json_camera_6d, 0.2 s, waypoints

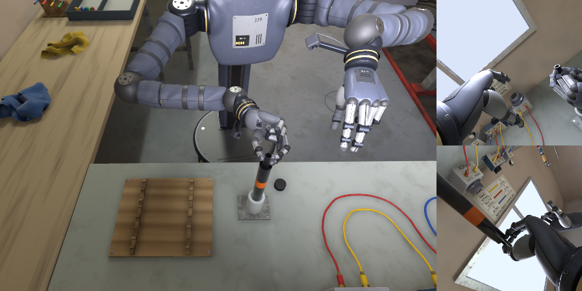R 112 26 556, -19 65 -74, 98 17 -10, 9, tips 15 34 124, 24 58 125, 7 57 125, -10 40 60, -21 38 54. L 259 -24 521, -8 89 44, 17 -42 89, 96, tips 15 10 124, 24 -101 125, 6 -104 125, -10 -40 68, -21 -39 61. Base. Camera 1530, -1 -56 -83
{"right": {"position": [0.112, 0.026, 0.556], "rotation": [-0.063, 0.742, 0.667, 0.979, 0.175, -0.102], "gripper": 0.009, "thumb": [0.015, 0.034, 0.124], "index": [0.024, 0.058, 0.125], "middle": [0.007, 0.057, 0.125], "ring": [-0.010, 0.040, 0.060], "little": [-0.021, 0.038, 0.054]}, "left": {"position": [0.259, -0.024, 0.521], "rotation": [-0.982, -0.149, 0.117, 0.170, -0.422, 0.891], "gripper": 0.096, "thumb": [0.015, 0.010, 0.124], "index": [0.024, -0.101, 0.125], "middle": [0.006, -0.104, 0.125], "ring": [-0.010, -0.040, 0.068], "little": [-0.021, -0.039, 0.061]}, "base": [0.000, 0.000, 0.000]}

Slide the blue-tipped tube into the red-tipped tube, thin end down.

{"right": {"position": [0.112, 0.024, 0.555], "rotation": [-0.063, 0.742, 0.667, 0.979, 0.175, -0.102], "gripper": 0.011, "thumb": [0.015, 0.032, 0.124], "index": [0.024, 0.060, 0.125], "middle": [0.007, 0.059, 0.125], "ring": [-0.010, 0.040, 0.060], "little": [-0.020, 0.038, 0.054]}, "left": {"position": [0.260, -0.018, 0.535], "rotation": [-0.984, -0.138, 0.110, 0.161, -0.440, 0.884], "gripper": 0.075, "thumb": [0.015, -0.003, 0.124], "index": [0.024, -0.088, 0.126], "middle": [0.006, -0.091, 0.125], "ring": [-0.010, -0.040, 0.066], "little": [-0.021, -0.039, 0.060]}, "base": [0.000, 0.000, 0.000]}
